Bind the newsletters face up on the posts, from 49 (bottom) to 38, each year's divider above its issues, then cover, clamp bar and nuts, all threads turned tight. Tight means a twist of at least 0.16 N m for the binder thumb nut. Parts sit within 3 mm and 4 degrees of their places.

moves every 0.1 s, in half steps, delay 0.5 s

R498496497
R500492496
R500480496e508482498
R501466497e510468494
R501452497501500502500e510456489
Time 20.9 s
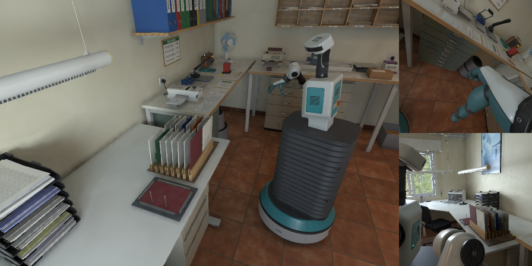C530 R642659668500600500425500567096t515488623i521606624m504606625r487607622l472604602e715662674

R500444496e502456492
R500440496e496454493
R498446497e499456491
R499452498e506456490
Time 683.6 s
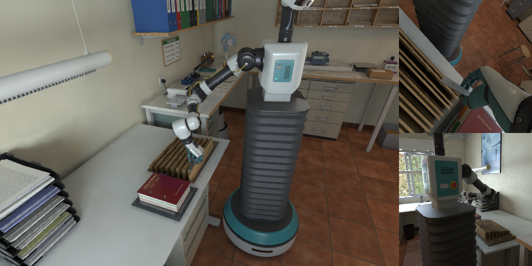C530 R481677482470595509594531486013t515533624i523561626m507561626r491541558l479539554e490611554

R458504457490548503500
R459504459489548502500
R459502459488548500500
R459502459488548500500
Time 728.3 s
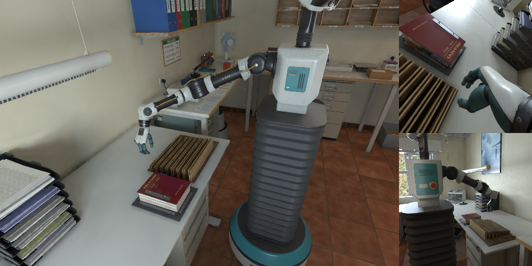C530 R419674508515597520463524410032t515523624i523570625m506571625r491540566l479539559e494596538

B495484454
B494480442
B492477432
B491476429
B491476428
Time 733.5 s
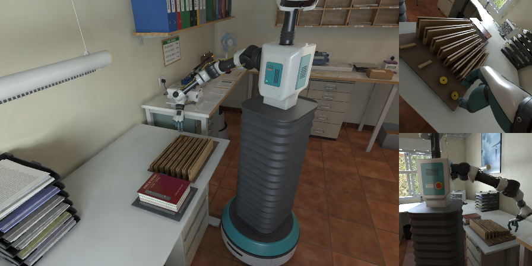C530 R457692597500600500488500401032t515523624i523570625m506571625r491540566l479539559e517592616

R502530496
R504522495
R504516495
R503512498502498499500
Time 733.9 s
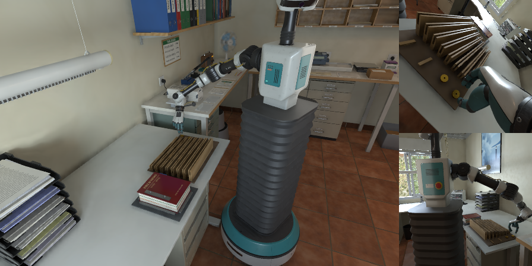C530 R456696597500600500488500401032t515523624i523570625m506571625r491540566l479539559e518598613

R504508495
R502504496
hold
hold
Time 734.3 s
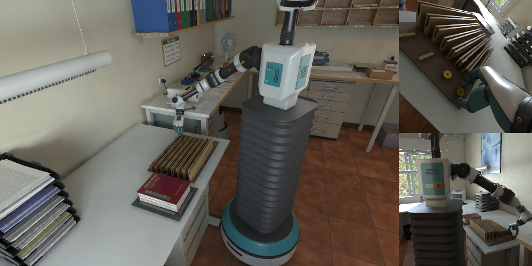C530 R456703597500600500488500401032t515523624i523570625m506571625r491540566l479539559e517606606

hold
hold
hold
R504492495
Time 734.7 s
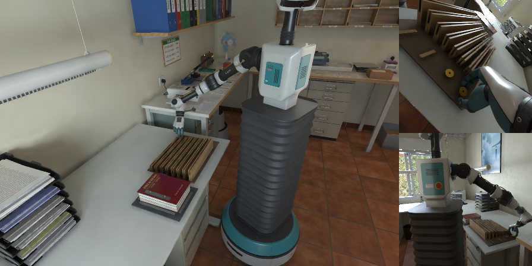C530 R456706597500600500489500401032t515523624i523570625m506571625r491540566l479539559e516609603

hold
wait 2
Rt500505500i500496500m500496500
hold
Ri500496500m500496500
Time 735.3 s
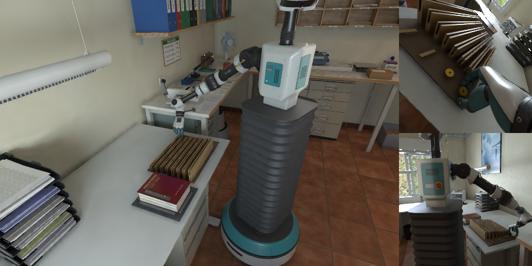C530 R456706597500600500489500401032t515523624i523570625m506571625r491540566l479539559e516609603

Rt500504500i500496500m500496500
Rt500504500i500496500m500496500
Rt500499500i500498500m500496500
Ri500501500m500496500
Rt500504499i500498500m500499500
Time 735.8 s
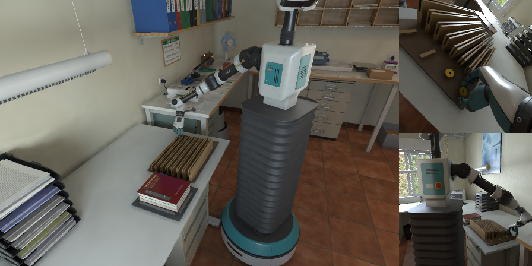C530 R456706597500600500489500401026t515527624i523567625m506568625r491540566l479539559e516609603

Rt501513497i499495499m500497499r499501498l500501499
Rt501517496i499493498m500496498r500500497l501500497
Rt501513497i499494498r500500497l501500497
Rt501513496i499493498m499495497r500500497l501500497
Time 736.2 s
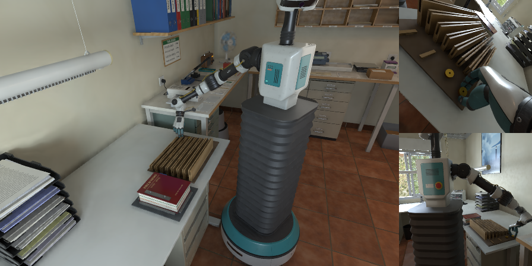C530 R456706597500600500489500401021t515528625i524565626m506564625r491540566l479539559e516609603

Rr500500497l500500498
Rr500500497l500500498
Rt501512497r500500497l500500498
hold
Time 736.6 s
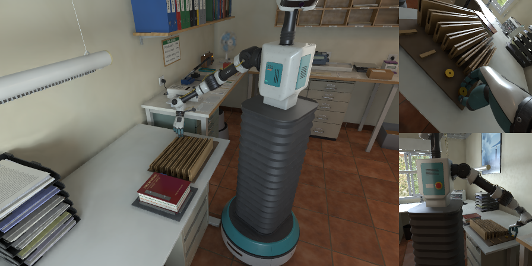C530 R456706597500600500489500401019t515530624i523564626m507563625r490540564l479539558e516609603

Rr500501498l500501498
hold
hold
R503492498r499501498l500501499
